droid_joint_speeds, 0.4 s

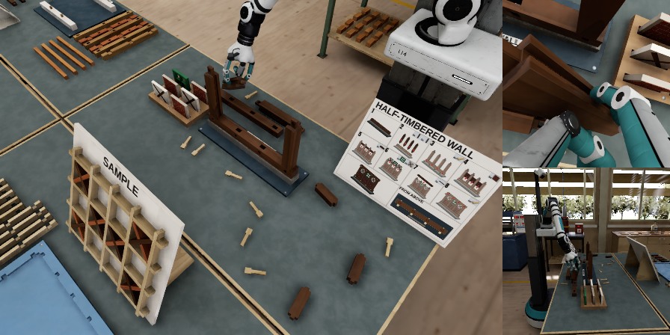R joints 65 58 86 42 32 25, 409 -543 155, 40 -2 -92, -54 -81 -22, 54, tips 0 28 99, 20 -6 149, 24 30 155, -24 29 156, -20 -6 150. Torso joints 863. Base. Camera 1118 219 1007, -43 -41 -81, -68 73 -1

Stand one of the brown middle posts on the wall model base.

[-0.10, -0.31, 0.64, 1.21, 0.21, -0.30, 0.75, 0.000, 0.000, 0.000, 0.000, 0.000, 0.000, 0.000, 0.000, 0.000, 0.000, 0.000, 0.000, 0.000, 0.000, 0.000, 0.000, 0.000, 0.000, 0.000]
